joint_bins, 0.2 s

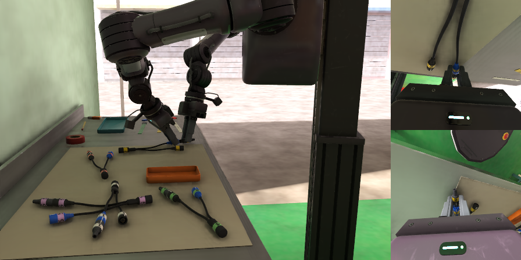R joints 95 58 -124 133 -46 -20 -68, 335 -136 844, 14 27 -95, -68 73 11, 15. L joints 77 15 -100 87 -57 17 24, 371 -102 844, -35 -45 -82, 67 -73 11, 16. Torso joints 728. Base. Camera 39 1026 1136, 22 -95 -22, -97 -22 0

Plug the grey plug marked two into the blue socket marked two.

128 128 128 128 128 128 128 0 128 128 128 128 128 128 128 0 128 128 128 128
